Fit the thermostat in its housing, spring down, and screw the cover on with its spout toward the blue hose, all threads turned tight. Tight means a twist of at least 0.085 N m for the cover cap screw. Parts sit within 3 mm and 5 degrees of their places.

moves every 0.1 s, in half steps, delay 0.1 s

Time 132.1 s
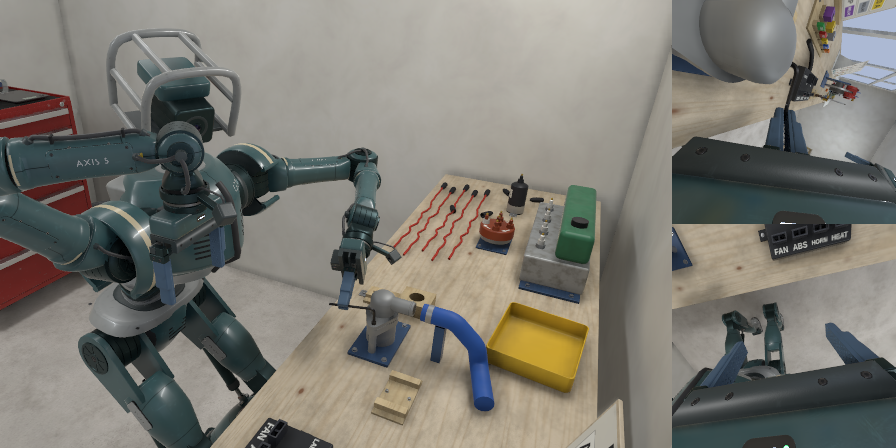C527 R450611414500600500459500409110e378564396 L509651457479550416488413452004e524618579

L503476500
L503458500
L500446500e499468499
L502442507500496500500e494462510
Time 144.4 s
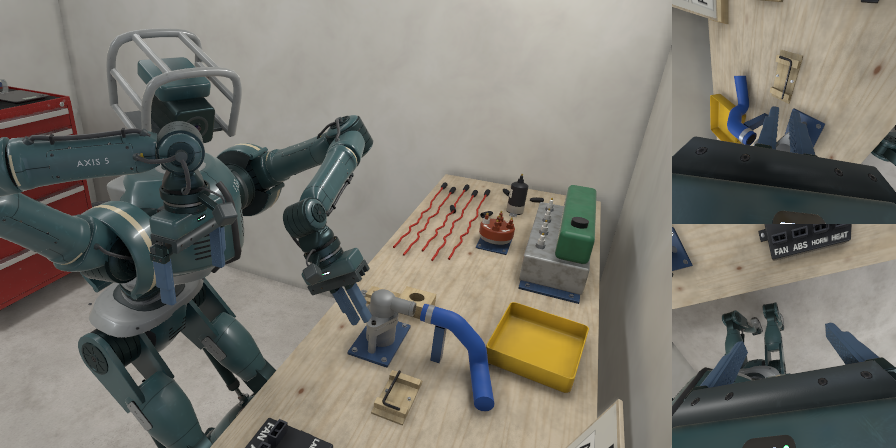C527 R450611414500600500459500409110e378564396 L518644438549585480423553537016e512582519

hold
hold
hold
hold
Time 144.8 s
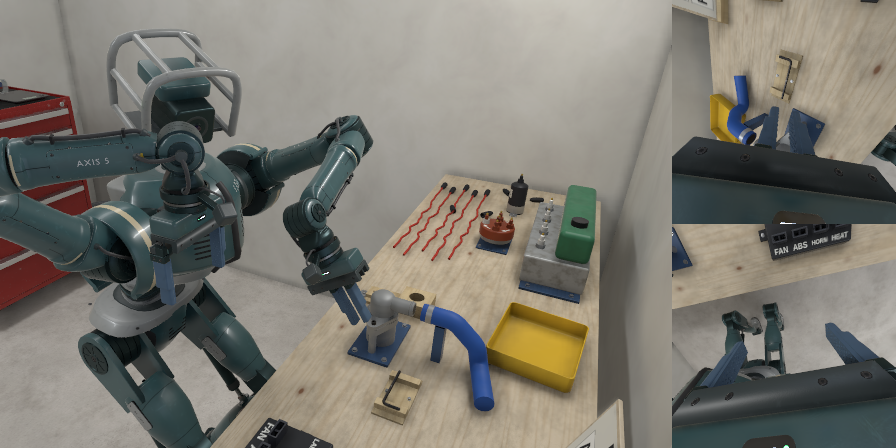C527 R450611414500600500459500409110e378564396 L518644438549585480423553537016e512582519

hold
hold
hold
hold
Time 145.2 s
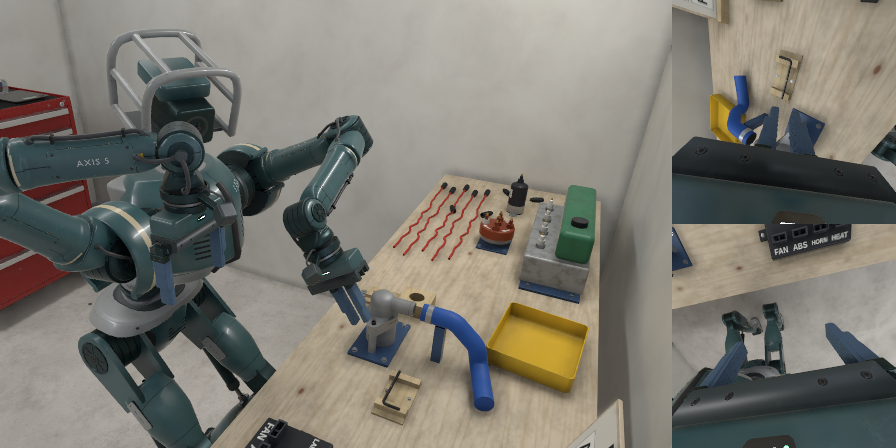C527 R450611414500600500459500409110e378564396 L518644438549585480423553537016e512582519

done
